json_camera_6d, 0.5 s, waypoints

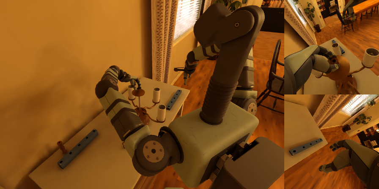R 302 -98 1040, 2 80 60, 28 -58 77, 63, tips 12 1 105, 20 77 105, 5 77 105, -9 33 55. L -26 -38 974, 44 84 31, -51 52 -68, 16, tips 13 -24 104, 20 -52 105, 5 -53 106, -8 -36 47. Base. Camera 1642, -2 -80 -60
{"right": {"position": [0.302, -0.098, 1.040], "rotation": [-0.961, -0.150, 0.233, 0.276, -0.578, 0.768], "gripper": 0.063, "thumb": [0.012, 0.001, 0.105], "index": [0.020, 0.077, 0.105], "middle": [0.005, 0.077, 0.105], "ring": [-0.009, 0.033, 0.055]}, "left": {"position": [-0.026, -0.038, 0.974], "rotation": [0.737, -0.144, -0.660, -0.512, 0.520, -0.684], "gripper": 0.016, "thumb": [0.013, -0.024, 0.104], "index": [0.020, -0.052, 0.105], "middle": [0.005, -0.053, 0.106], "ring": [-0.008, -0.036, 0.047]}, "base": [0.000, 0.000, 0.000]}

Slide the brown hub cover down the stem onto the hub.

{"right": {"position": [0.302, -0.098, 1.040], "rotation": [-0.961, -0.149, 0.233, 0.276, -0.579, 0.767], "gripper": 0.063, "thumb": [0.013, 0.001, 0.105], "index": [0.020, 0.076, 0.105], "middle": [0.005, 0.078, 0.105], "ring": [-0.009, 0.033, 0.056]}, "left": {"position": [-0.026, -0.038, 0.975], "rotation": [0.743, -0.138, -0.654, -0.507, 0.521, -0.687], "gripper": 0.001, "thumb": [0.015, -0.041, 0.098], "index": [0.019, -0.045, 0.103], "middle": [0.004, -0.045, 0.102], "ring": [-0.008, -0.036, 0.047]}, "base": [0.000, 0.000, 0.000]}
